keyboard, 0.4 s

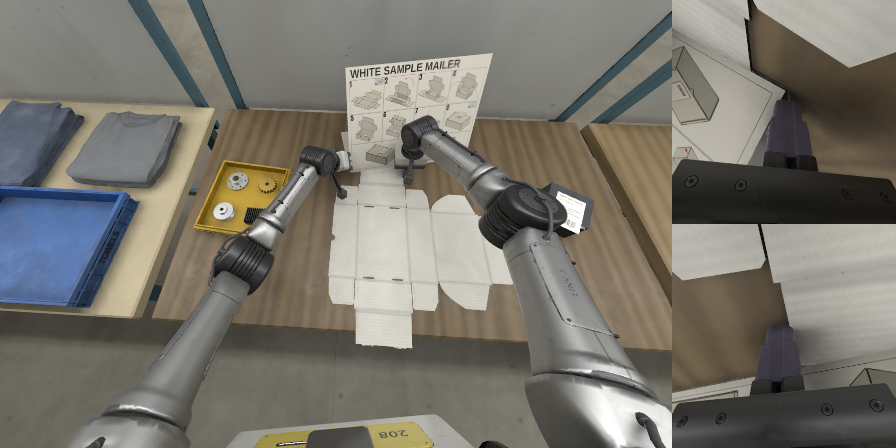R 239 631 477, 6 100 0, -100 6 5, 0. L 33 616 492, 49 73 49, -86 50 11, 0. Base. Head -4 66. Camera 644, 0 91 41, 100 0 0

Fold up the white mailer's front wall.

R> a2 L> d2 f1 w1
